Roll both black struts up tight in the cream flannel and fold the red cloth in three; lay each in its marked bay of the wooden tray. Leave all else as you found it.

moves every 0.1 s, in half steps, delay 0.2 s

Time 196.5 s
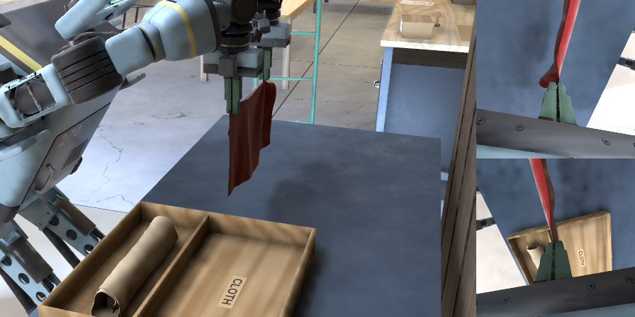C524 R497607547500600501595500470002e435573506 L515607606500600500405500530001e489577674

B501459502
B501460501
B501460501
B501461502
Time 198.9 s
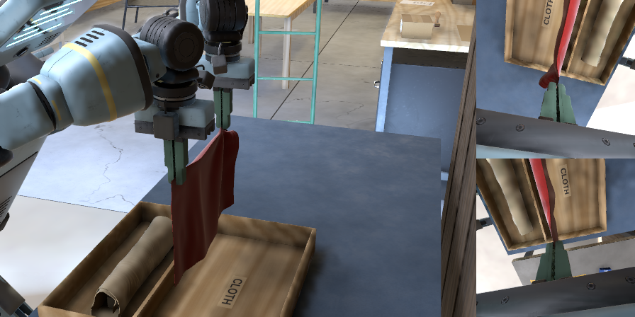C524 R476607466500600501596500472002e415573424 L493606525500600500404500528001e465577593

B501488500
B501490500
B500492500
B500494501
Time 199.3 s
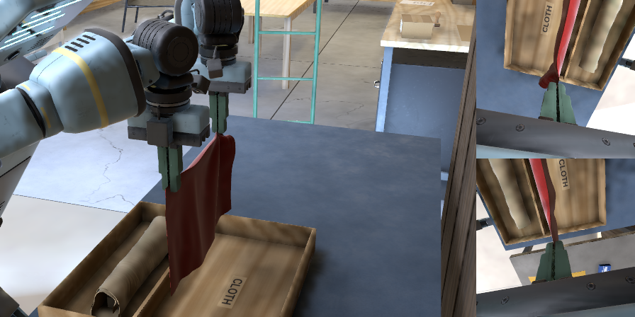C524 R475607461500600501596500473002e414573418 L491606519500600500404500528001e463577587

B500496500
hold
hold
hold
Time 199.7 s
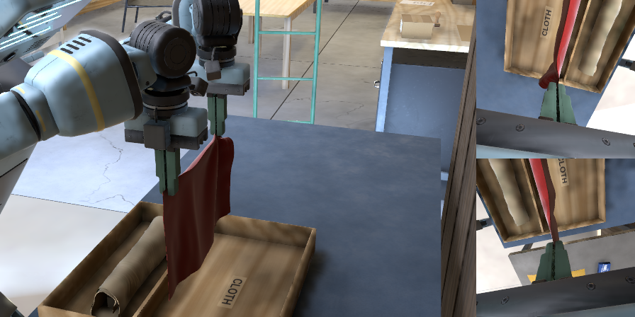C524 R474607458500600501596500473002e413573416 L490606517500600500404500528001e462577585

hold
hold
hold
R500500500 L500500500
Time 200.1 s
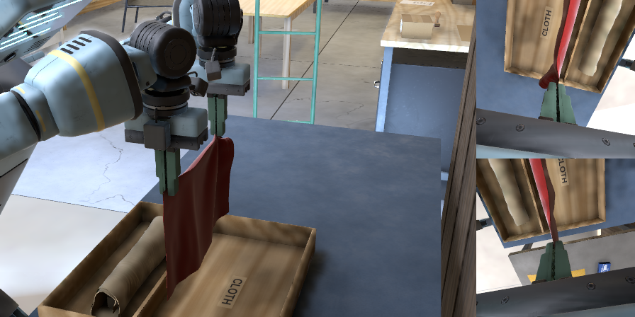C524 R474607458500600501596500473002e413573416 L490607517500600500404500528001e462577585

hold
hold
hold
hold
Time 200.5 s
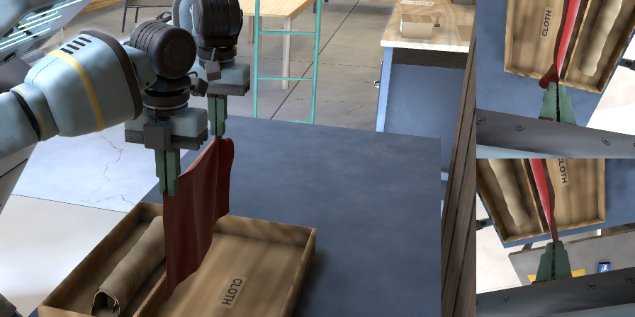C524 R474607458500600501596500473002e413573416 L490607517500600500404500528001e462577585

hold
hold
hold
hold
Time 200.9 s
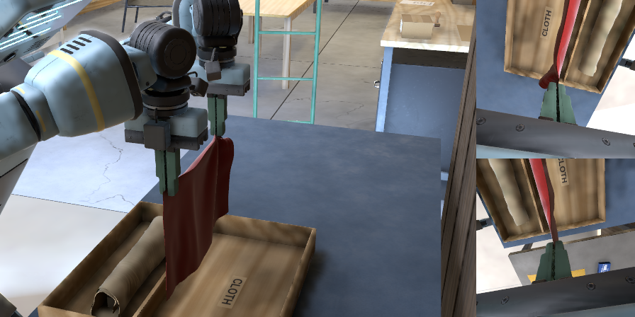C524 R474607458500600501596500473002e413573416 L490607517500600500404500528001e462577584

R499524510 L503524512
R501548520 L506550523
R502560524500502500500 L508562531
R502560522 L510562529500502500500
R509564511498502500500 L513562515
